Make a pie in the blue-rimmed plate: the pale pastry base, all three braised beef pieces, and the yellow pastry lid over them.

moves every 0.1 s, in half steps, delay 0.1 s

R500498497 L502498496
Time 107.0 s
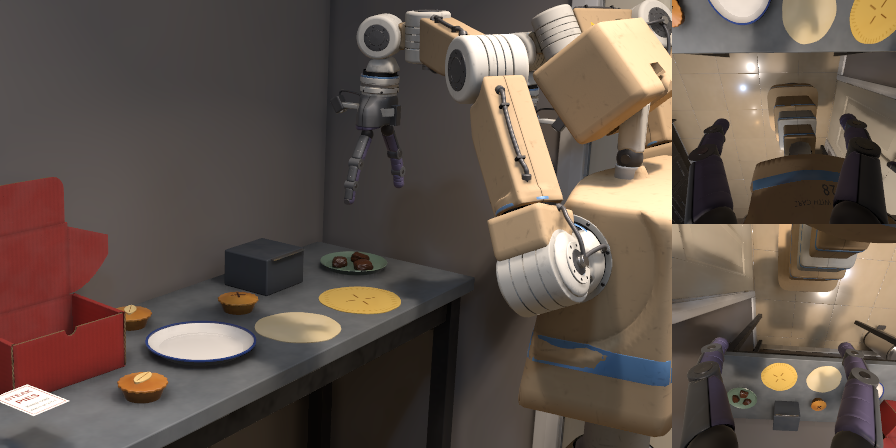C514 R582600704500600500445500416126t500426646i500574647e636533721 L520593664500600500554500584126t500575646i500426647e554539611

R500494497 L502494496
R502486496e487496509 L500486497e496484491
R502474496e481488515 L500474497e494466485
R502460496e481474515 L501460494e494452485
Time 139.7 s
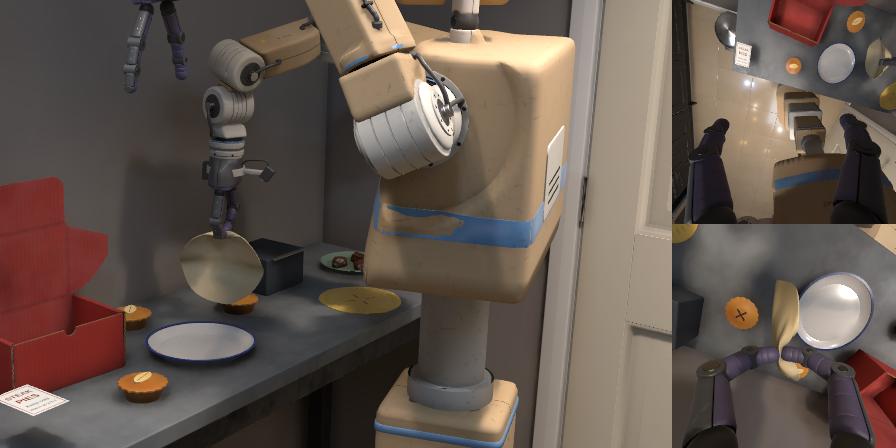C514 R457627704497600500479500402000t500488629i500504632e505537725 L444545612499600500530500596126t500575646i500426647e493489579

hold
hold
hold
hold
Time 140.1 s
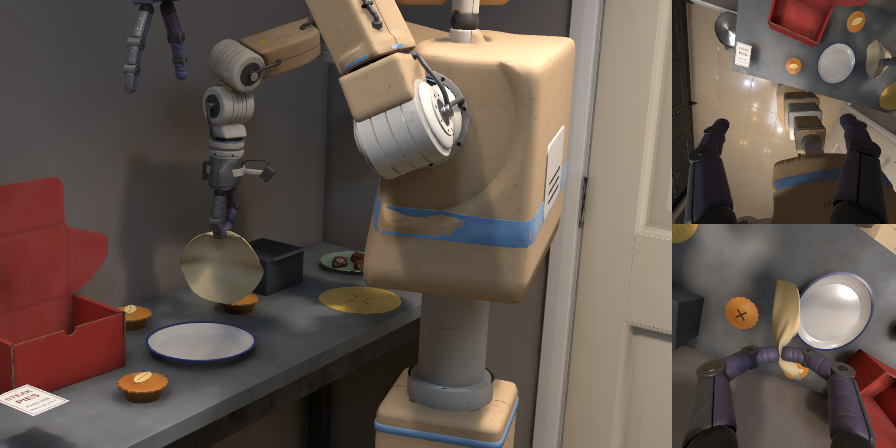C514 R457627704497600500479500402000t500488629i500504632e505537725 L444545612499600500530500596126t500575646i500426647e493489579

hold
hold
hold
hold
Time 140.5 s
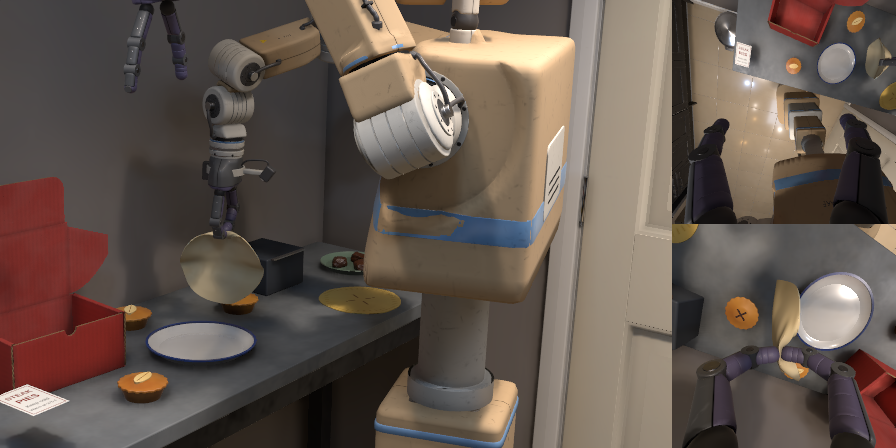C514 R457627704497600500479500402000t500488629i500504632e505537725 L444545612499600500530500596126t500575646i500426647e493489579

hold
hold
hold
hold
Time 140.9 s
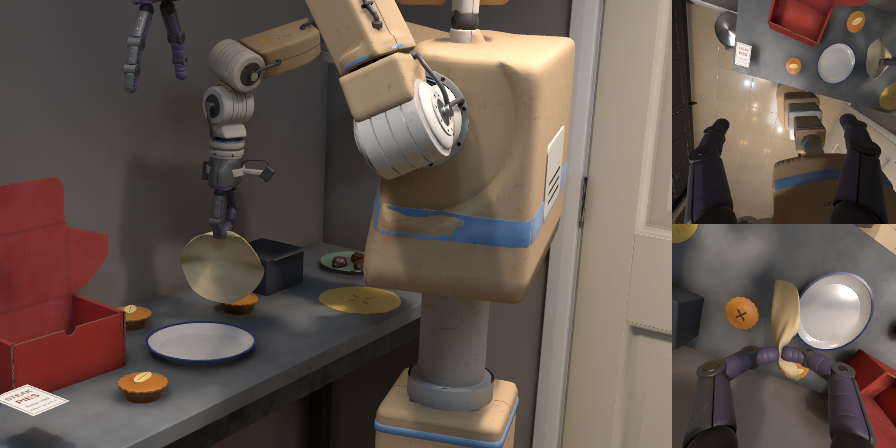C514 R457627704497600500479500402000t500488629i500504632e505537725 L444545612499600500530500596126t500575646i500426647e493489579

hold
hold
hold
hold
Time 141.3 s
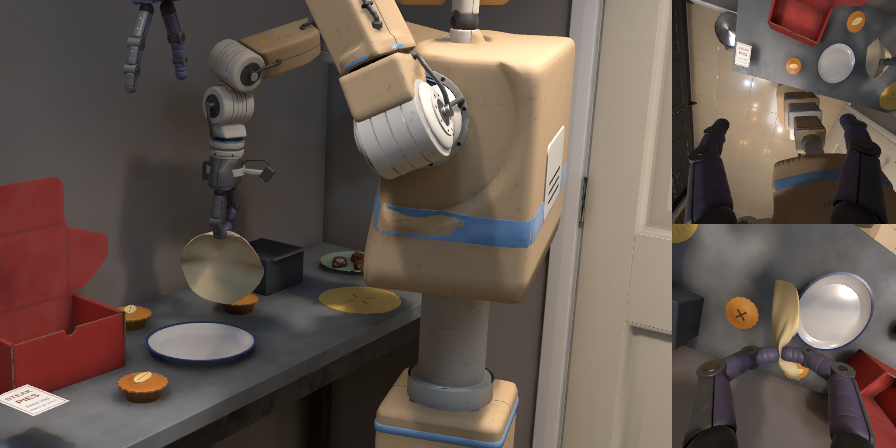C514 R457627704497600500479500402000t500488629i500504632e505537725 L444545612499600500530500595126t500575646i500426647e493489579

hold
hold
hold
hold
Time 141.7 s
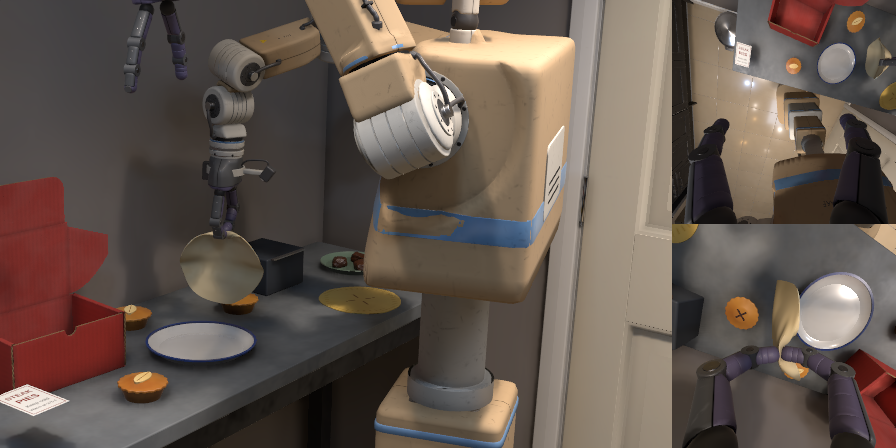C514 R457627704497600500479500402000t500488629i500504632e505537725 L444545612499600500530500596126t500575646i500426647e493489579

hold
hold
hold
hold
hold
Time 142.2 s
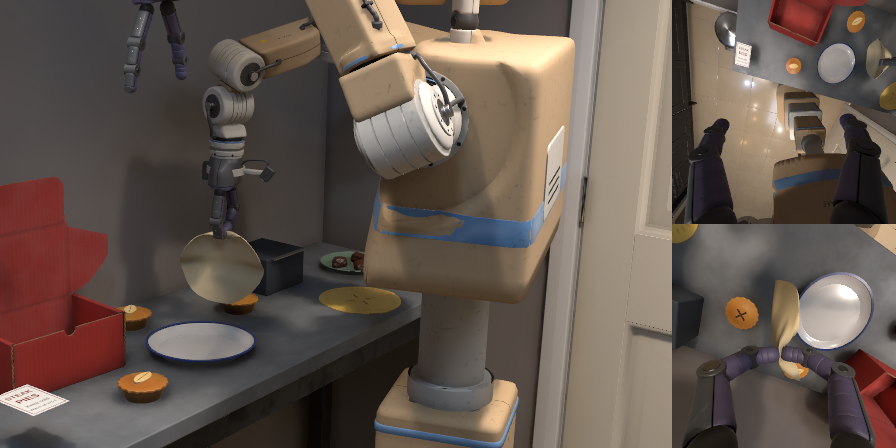C514 R457627704497600500479500402000t500488629i500504632e505537725 L444545612499600500530500596126t500575646i500426647e493489579

R501498498
R502512496
R502530492
R500542485
R497542477
